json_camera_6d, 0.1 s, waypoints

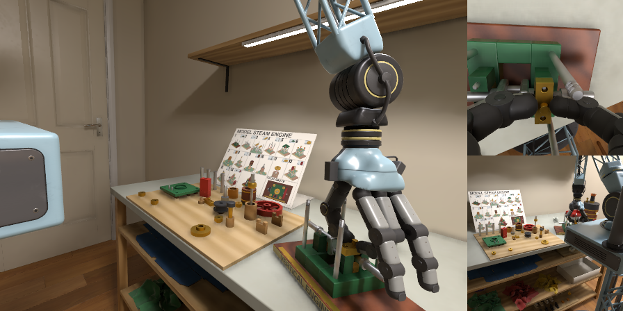R 212 161 394, -2 100 5, 28 6 -96, 11, tips 0 -20 157, 30 94 176, 0 15 158, -30 95 176. Camera 1096, 5 -99 -15
{"arm": {"position": [0.212, 0.161, 0.394], "rotation": [0.960, -0.001, 0.281, 0.281, 0.056, -0.958], "gripper": 0.011, "thumb": [0.000, -0.020, 0.157], "index": [0.030, 0.094, 0.176], "middle": [0.000, 0.015, 0.158], "ring": [-0.030, 0.095, 0.176]}}

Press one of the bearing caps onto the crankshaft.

{"arm": {"position": [0.212, 0.158, 0.394], "rotation": [0.960, -0.007, 0.280, 0.280, 0.047, -0.959], "gripper": 0.000, "thumb": [0.000, 0.000, 0.145], "index": [0.030, 0.095, 0.176], "middle": [0.000, -0.015, 0.138], "ring": [-0.030, 0.096, 0.176]}}
